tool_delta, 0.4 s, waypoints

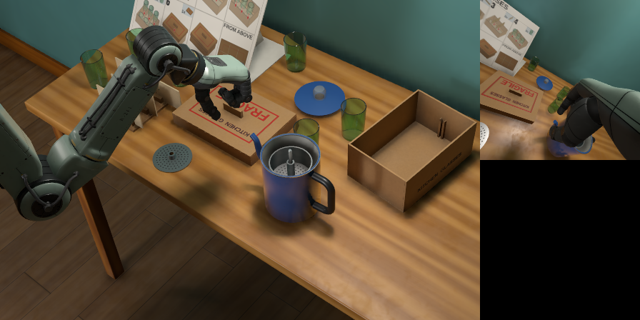R -123 1066 1149, 3 100 1, 82 -3 58, 16, tips 20 32 148, 20 81 150, 8 51 88, -14 48 79. Base. Camera 1295, -6 73 68, 100 9 0

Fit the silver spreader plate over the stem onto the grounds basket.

R612448508502501479499t500500500i500499500m500501501r500500499
